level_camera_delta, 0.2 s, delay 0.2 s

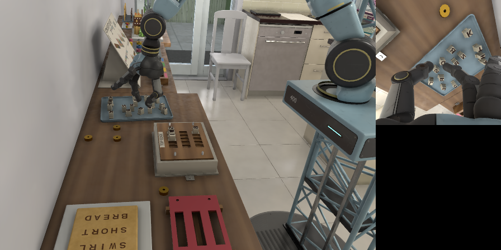R -134 464 1021, -13 99 7, -84 -15 51, 21, tips 0 -24 176, 30 119 162, 0 21 178, -30 124 157. Base. Camera 545, 3 48 87, 100 -7 0

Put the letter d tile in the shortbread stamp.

R487520522502509502501t500499500i500505495m500500500r500500500
